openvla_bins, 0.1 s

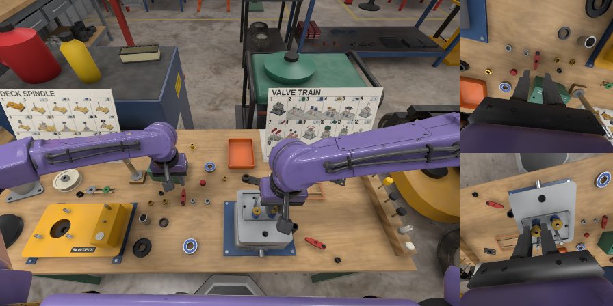R 117 143 528, 0 60 80, -100 0 0, 21. L -174 93 658, 0 60 80, -100 5 -4, 28. Base. Camera 715, 0 -60 -80

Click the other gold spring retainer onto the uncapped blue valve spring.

128 128 129 128 128 128 0 128 128 128 128 128 128 76 128 128 128
